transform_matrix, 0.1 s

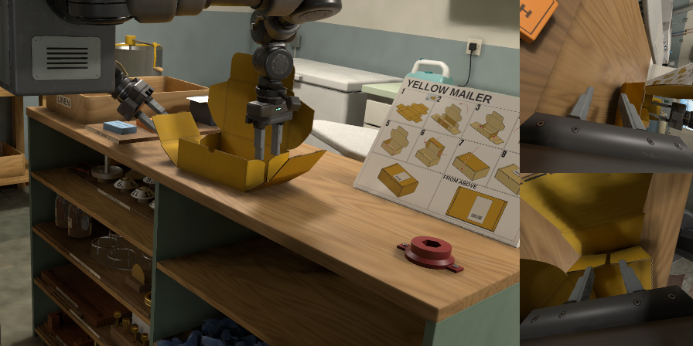R 538 -106 83, 5 1 -100, -98 -21 -5, 46. L 476 287 66, 59 -55 -59, 13 -66 74, 46. Base. Camera -338 -1216 454, 59 76 -29, 80 -59 8
right matrix: 0.212 -0.976 0.049 0.538 -0.977 -0.211 0.014 -0.106 -0.003 -0.051 -0.999 0.083; gripper: 0.046
left matrix: 0.795 0.134 0.591 0.476 0.517 -0.658 -0.547 0.287 0.316 0.741 -0.593 0.066; gripper: 0.046
base: 0.000 0.000 0.000

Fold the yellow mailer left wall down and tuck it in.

right matrix: 0.214 -0.976 0.037 0.537 -0.977 -0.214 0.015 -0.107 -0.007 -0.040 -0.999 0.071; gripper: 0.047
left matrix: 0.796 0.135 0.590 0.481 0.517 -0.658 -0.547 0.270 0.314 0.740 -0.594 0.066
